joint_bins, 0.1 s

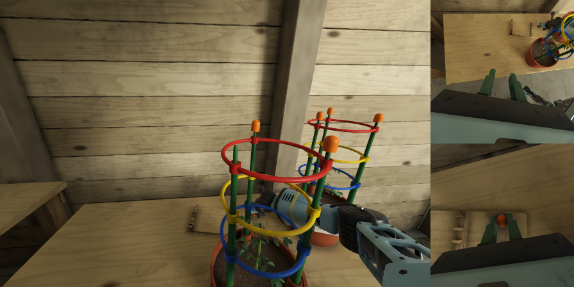R joints 69 63 -56 64 -130 41 46, 579 -644 686, 49 -31 -82, -54 -84 0, 21. L joints 127 34 -46 108 97 -101 -156, 466 110 1195, 34 -46 -82, -80 -59 0, 30. Torso joints 364. Base. Head -40 19. Camera 201 -60 1307, 72 -61 -33, -64 -77 0

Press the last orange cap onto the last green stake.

128 128 128 128 128 128 128 3 128 128 128 128 128 128 128 70 128 128 128 128 128 128
